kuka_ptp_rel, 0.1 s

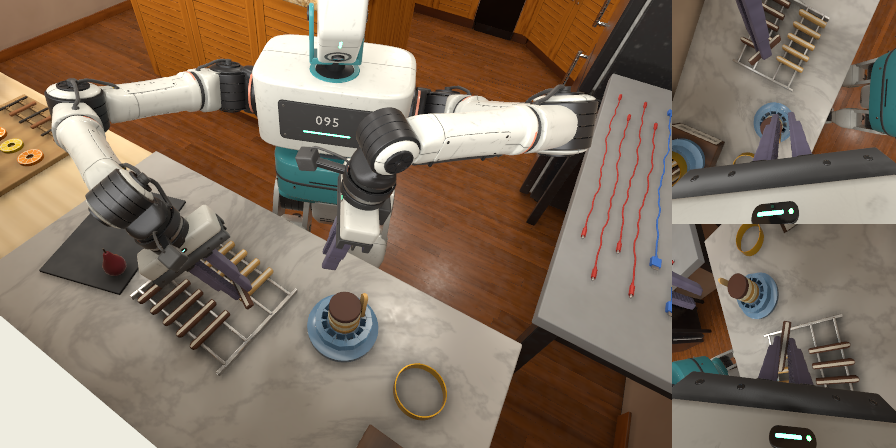R joints 108 38 -95 86 -54 81 10, 485 -96 1001, -9 45 -89, 58 -70 -41, 14. L joints 126 28 -100 90 -52 86 -21, 438 57 1073, 0 -22 -97, -99 -13 3, 17. Torso joints 287. Base. Camera 812 98 1618, -63 -6 -77, -15 99 5

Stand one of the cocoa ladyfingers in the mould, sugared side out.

R: PTP_REL {A1 1.05, A2 2.18, A3 -0.99, A4 3.02, A5 1.27, A6 -2.75, A7 10.93}
R: GRIP(10.0)
L: PTP_REL {A1 0.96, A2 -0.64, A3 -0.49, A4 -0.23, A5 1.18, A6 -1.06, A7 7.12}
